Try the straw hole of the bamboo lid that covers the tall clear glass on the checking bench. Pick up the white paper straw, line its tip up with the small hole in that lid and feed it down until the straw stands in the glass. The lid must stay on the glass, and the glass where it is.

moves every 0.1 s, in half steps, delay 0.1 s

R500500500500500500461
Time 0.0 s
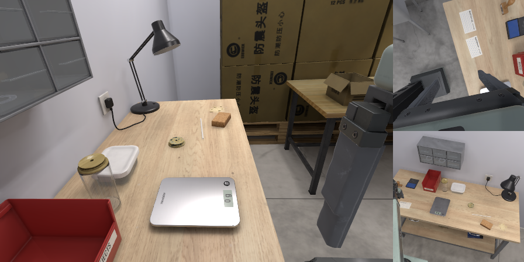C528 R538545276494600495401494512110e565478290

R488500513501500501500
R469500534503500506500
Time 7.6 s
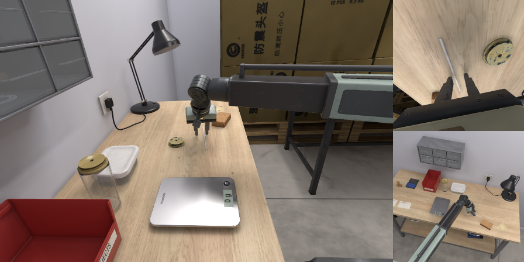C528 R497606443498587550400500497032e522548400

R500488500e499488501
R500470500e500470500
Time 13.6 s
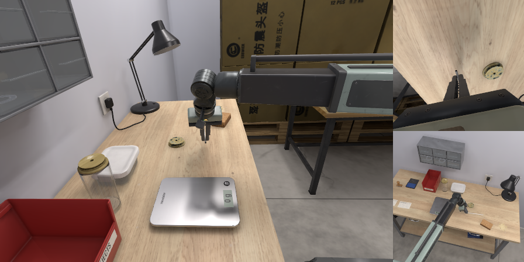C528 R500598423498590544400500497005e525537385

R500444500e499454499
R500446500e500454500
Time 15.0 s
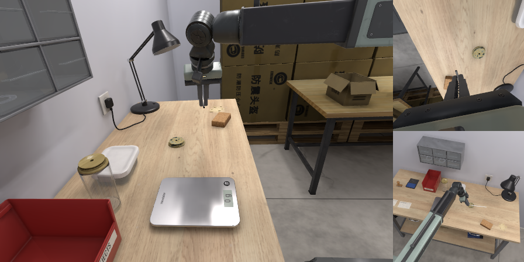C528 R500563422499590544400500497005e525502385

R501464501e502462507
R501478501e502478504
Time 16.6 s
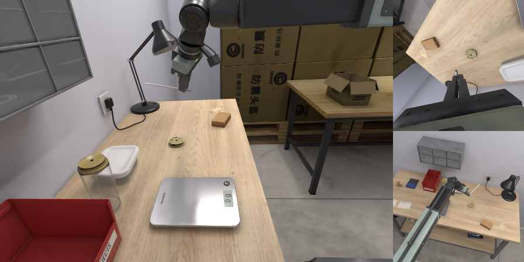C528 R482549419476579556465547419005e522496375

R462476482530436471500
R462476479531438472500
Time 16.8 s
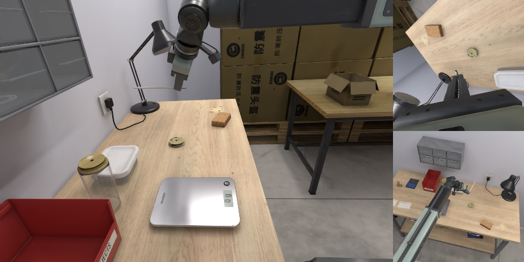C528 R478547418470576558490558419005e522496372

R462476476533440470500
R464476472533440470500
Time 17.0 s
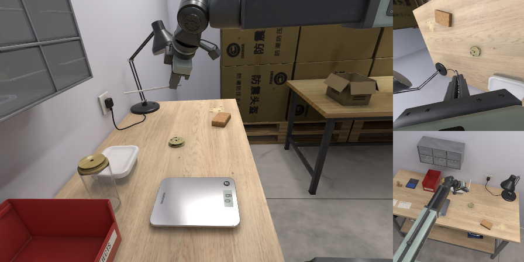C528 R474545415465572560513567427005e522496369

R463476469536440470500
R463474469537440472500
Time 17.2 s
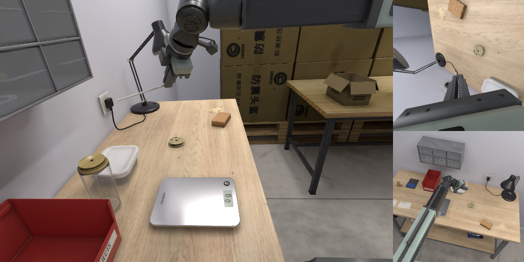C528 R470542412460569560535573441005e522496366

R463474463538442470500
R463474460541444470500
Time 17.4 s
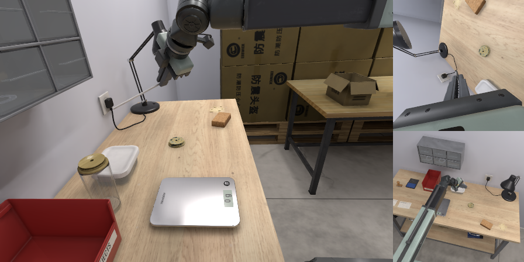C528 R466540409454565560554575461005e522496363

R463474458541444470500
R464474453543446471500
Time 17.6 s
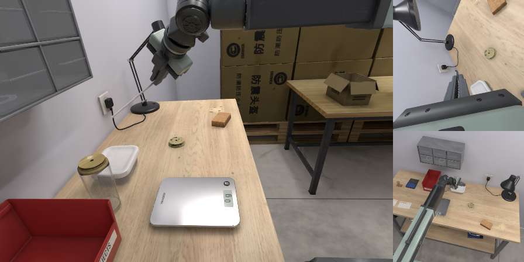C528 R462537404449561560567572484005e521496360

R463474449544446473500
R461474442546446471500
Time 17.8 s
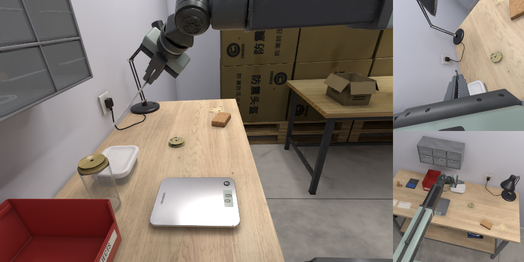C528 R459535399443557559575565509005e521496356

R458474437547448473500
R458474431549448474500
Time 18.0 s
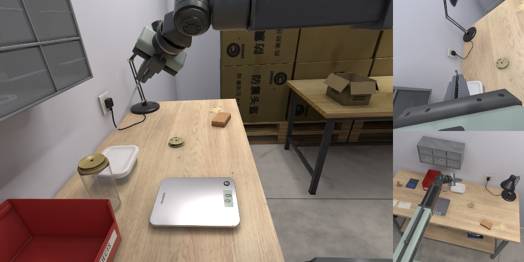C528 R455532393438554557577554534005e521496351

R454474420550448475500
R450474410549450477500
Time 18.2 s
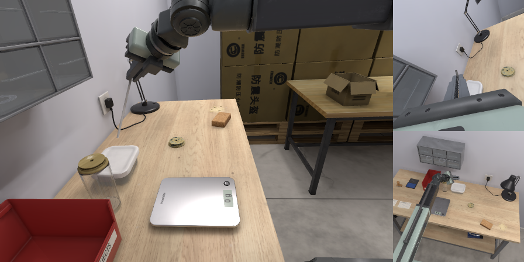C528 R450530385432550554573538556005e520496346

R442476395547452481500
R438480388543456483500
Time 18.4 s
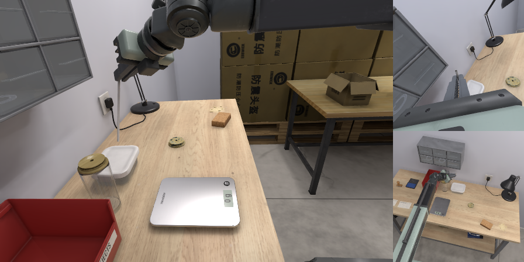C528 R445527375427546551564521574005e518496339

R444484396532466489500
R451490411518476495500
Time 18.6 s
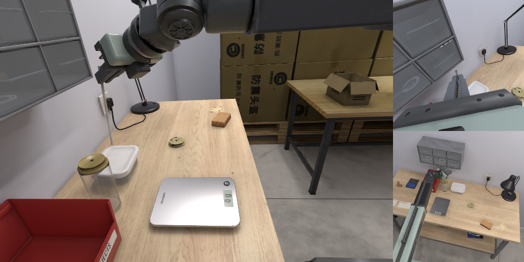C528 R438525363423543546553506584005e514496332

R465494432507484498500
R477498454503490500500
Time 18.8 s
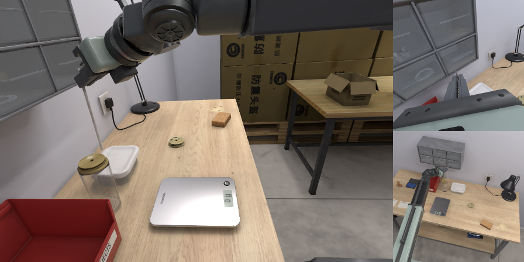C528 R434525355420542543547500588005e512496327

R488500475
R497500492500498500500
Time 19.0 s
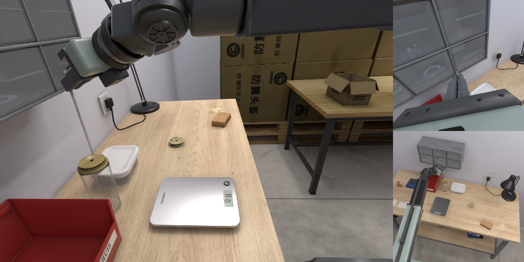C528 R432524350419542541545500590005e511496325

R500500500
hold
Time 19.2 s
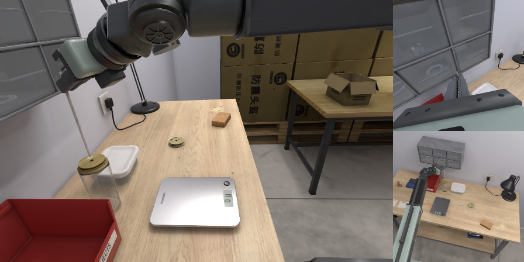C528 R432524350419542540544499590005e511496325

hold
hold
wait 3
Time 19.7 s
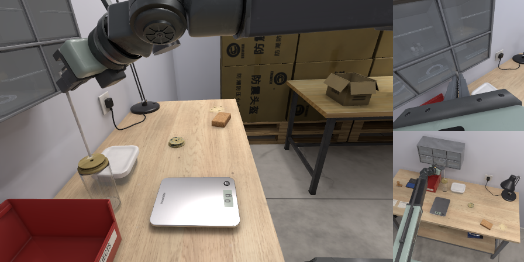C528 R431524350419542540544500590005e511496325

R500504500
R500506500
R500508500
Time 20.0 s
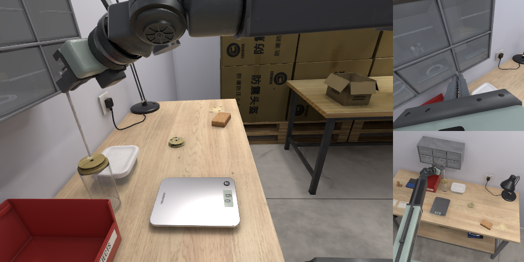C528 R432525350419542540544500590005e511497325

R500508500
R500508500
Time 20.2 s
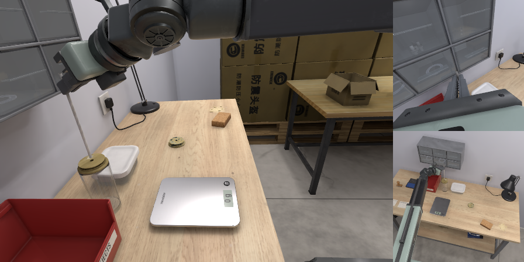C528 R431526350419542540544500590005e511498325

R500508500e500508500
R500508500e501510499
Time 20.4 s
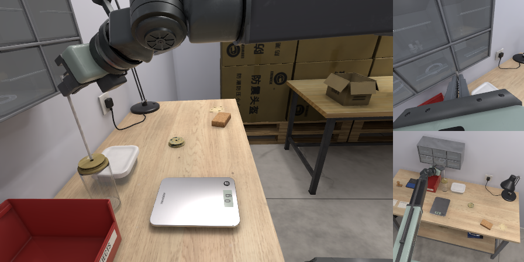C528 R431527350419542540544500590005e511498325

R500508500e501510499
R500506500e500506500
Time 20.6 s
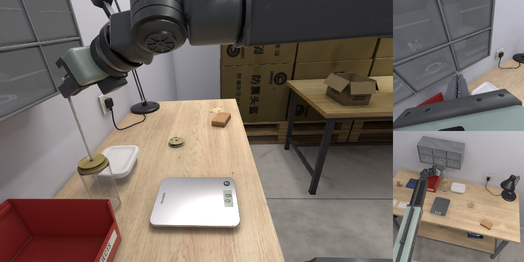C528 R431528350419542540544500590005e511500325

Re500504500
R500502500
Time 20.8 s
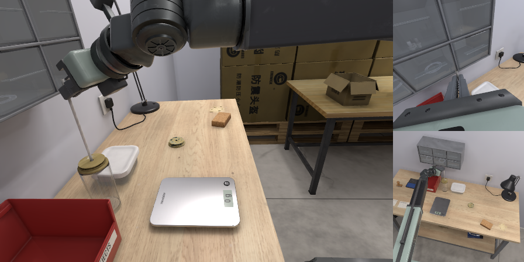C528 R431528350419542540544500590005e511500325

hold
hold
hold
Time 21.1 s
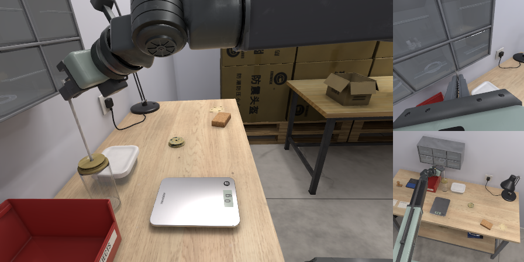C528 R431528350419542540544500590005e511500325

R503506500e501508499
R501518501e501520499
R500532500e500534500
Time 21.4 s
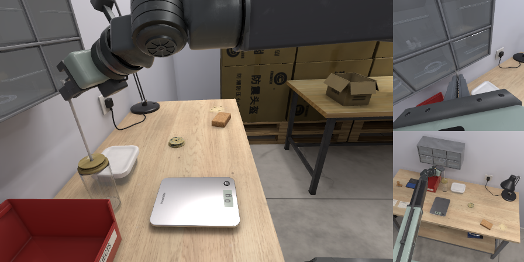C528 R432529350419542540544500590005e511502325

R499546499e497540500
R500556500e497546500
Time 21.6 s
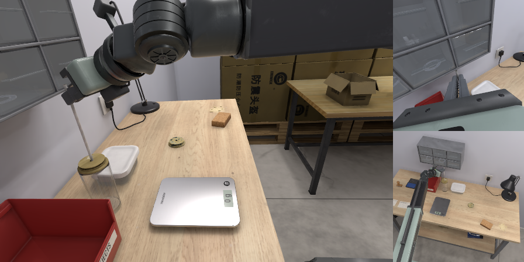C528 R432533350419542540544500590005e511506325

R500558500e496546502
R500554500e497546500
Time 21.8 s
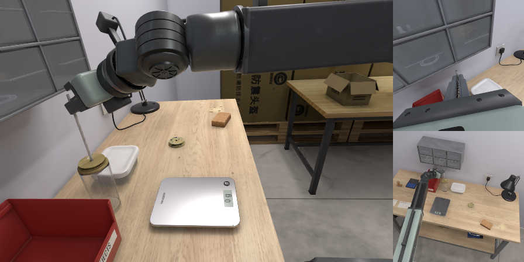C528 R432539350419543540544500590005e511511325

R500552500e497546500
R500550500e500546500
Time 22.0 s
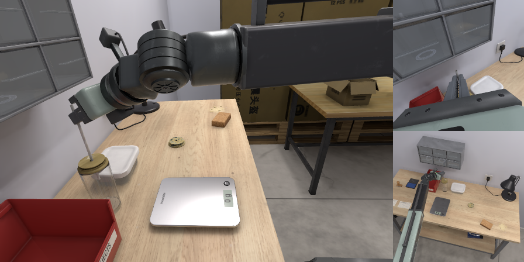C528 R431544350419543540544500590005e511516325

R501550501e500546500
R500550500e500546500
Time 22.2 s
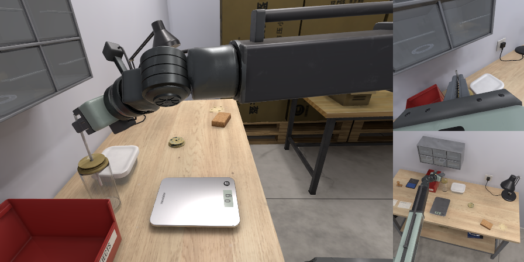C528 R431549350419543540544500590005e511521325

R500550500e500546500
R500550500e499546499
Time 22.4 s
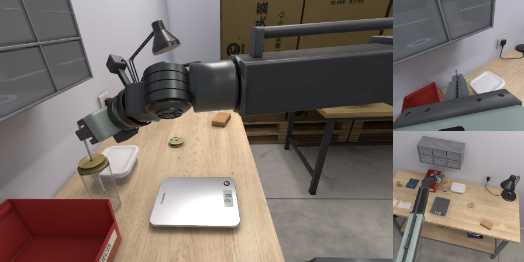C528 R431554350419543540544500590005e511526325

R500548500e500546500
R500542500e501546499
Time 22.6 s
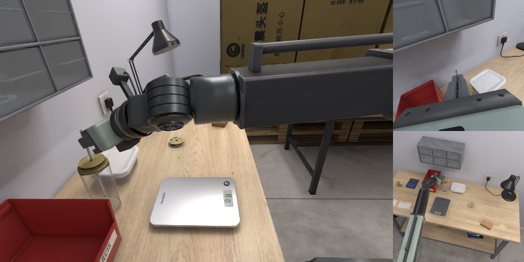C528 R431559350419543540544500590005e511531325

R500528500e503534497
hold
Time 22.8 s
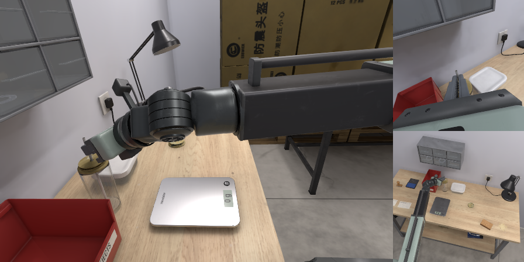C528 R431563350419542540544500590005e511535325

hold
hold
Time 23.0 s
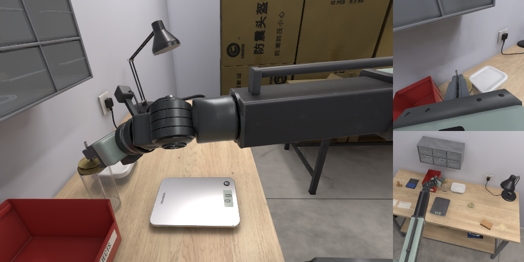C528 R431564350419542540544500590005e511535325

hold
hold
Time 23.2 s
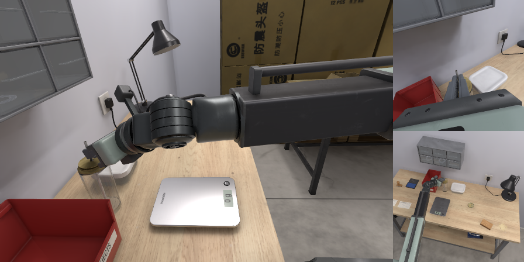C528 R431564350419542540544500590005e511535325

R500502500500500500531
hold
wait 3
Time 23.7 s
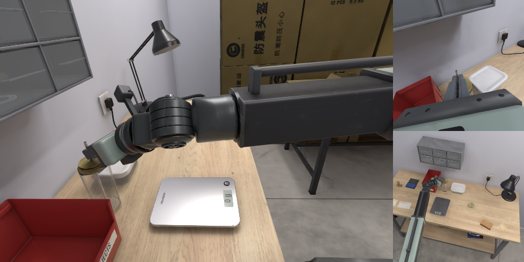C528 R431564350419542540544500590020e511535325

hold
R508496497
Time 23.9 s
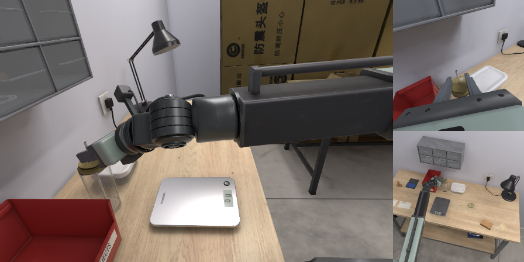C528 R431564350419542540544500590036e511535325

R518492492502500504500
R532488483503500506500
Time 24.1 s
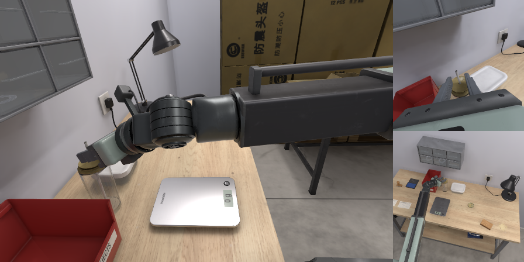C528 R432563350419542540544500590036e513535325

R544484476505500507500
R560476468505500510500
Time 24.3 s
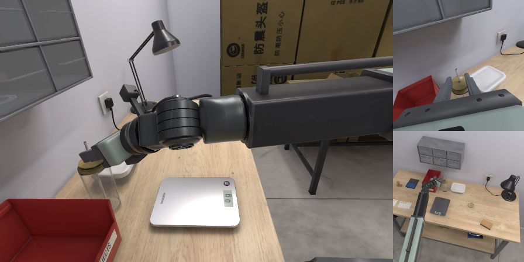C528 R436562348418540541544500590036e518535322

R574470462508500512500
R574470465508500512500
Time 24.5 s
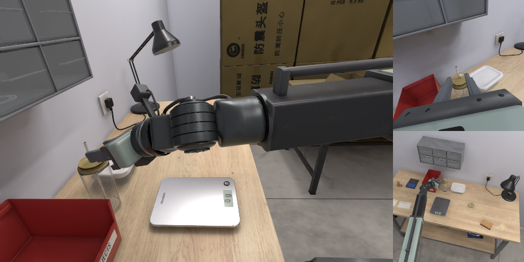C528 R443559344416536541544500590036e526535319

R558474472505500510500
R535484483502500507500
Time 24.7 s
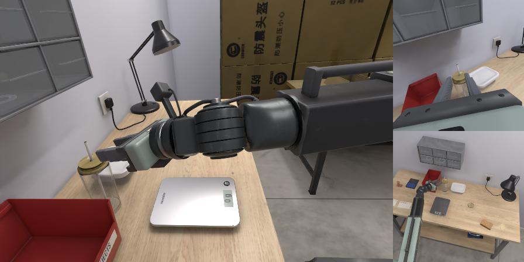C528 R451556341415531542544499590036e534535316

R515492492502500504500
hold
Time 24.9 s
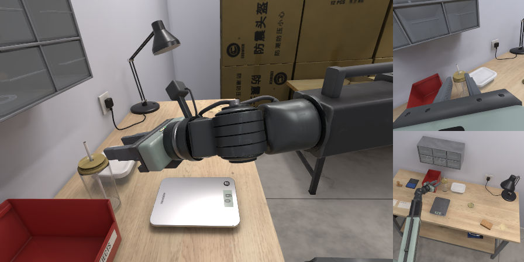C528 R454555339414529542544500590036e536535315

R499500501
hold
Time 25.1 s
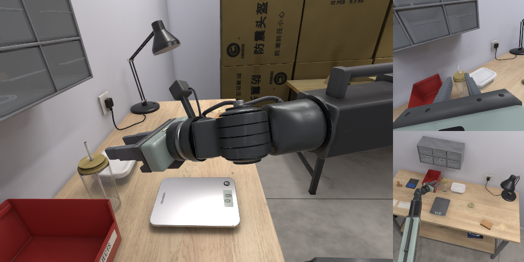C528 R454555339414529542544500590036e536535315

hold
hold
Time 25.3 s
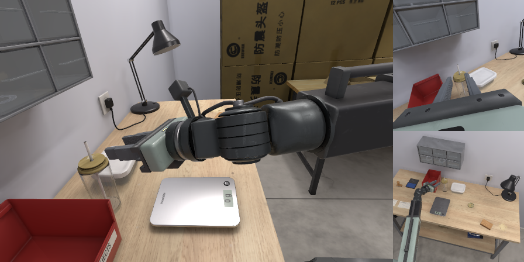C528 R454555339414529542544500590036e536535315

hold
hold
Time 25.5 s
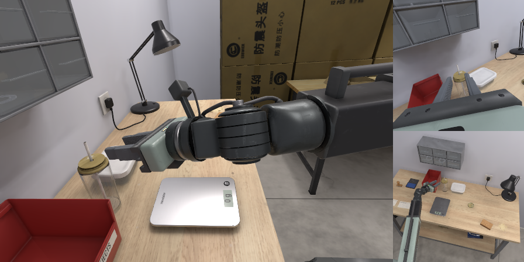C528 R454555339414529542544500590036e536535315

hold
hold
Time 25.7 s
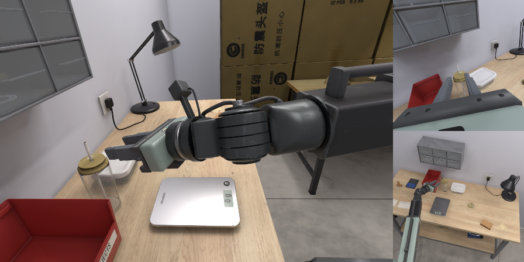C528 R454555339414529542544500590036e536535315

hold
hold
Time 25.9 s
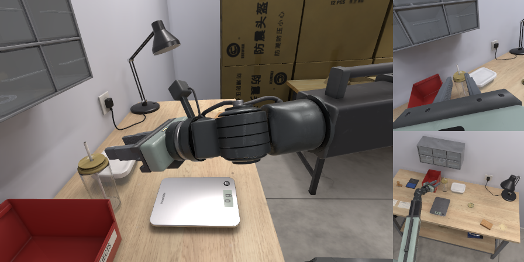C528 R454555339414529542544500590036e536535315

hold
hold
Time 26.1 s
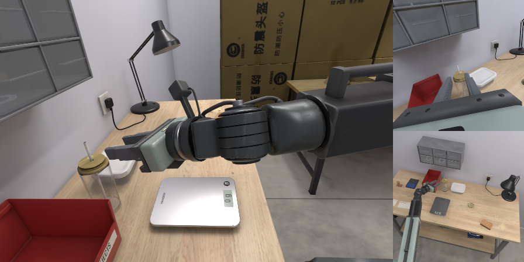C528 R454555339414529542544500590036e536535315

done
